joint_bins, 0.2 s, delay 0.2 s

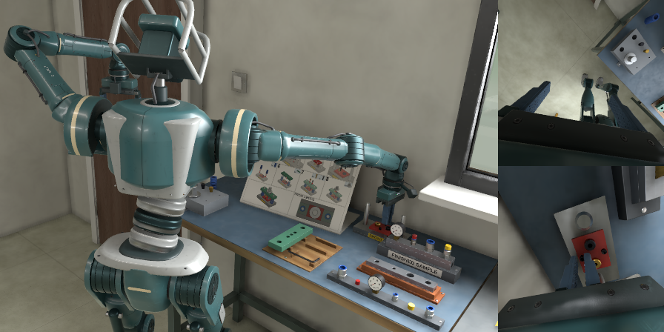R joints 78 65 -109 36 -68 69 -88, 418 -672 855, -1 0 -100, -83 57 1, 13. L joints -16 133 31 116 131 -80 40, 365 269 1161, 0 0 -100, 0 -100 0, 110. Torso joints 426. Base. Camera -1137 -439 1597, 92 16 -36, 18 -98 5

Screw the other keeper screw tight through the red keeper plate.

125 129 135 130 123 129 40 31 128 128 128 128 128 128 128 255 128 128 128 128
